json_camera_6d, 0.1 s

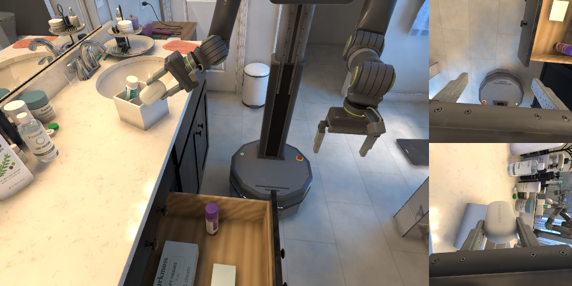R -176 -166 773, -84 46 29, -53 -59 -61, 53. L 336 17 673, 1 73 68, -99 -7 10, 110. Camera 943, -2 -74 -68
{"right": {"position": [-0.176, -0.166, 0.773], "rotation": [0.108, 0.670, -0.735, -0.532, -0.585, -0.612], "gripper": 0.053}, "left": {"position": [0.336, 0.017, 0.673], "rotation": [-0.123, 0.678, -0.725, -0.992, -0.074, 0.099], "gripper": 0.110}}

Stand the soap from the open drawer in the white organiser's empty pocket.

{"right": {"position": [-0.177, -0.182, 0.780], "rotation": [0.206, 0.776, -0.596, -0.524, -0.427, -0.737], "gripper": 0.043}, "left": {"position": [0.336, 0.017, 0.673], "rotation": [-0.123, 0.678, -0.725, -0.992, -0.074, 0.099], "gripper": 0.110}}
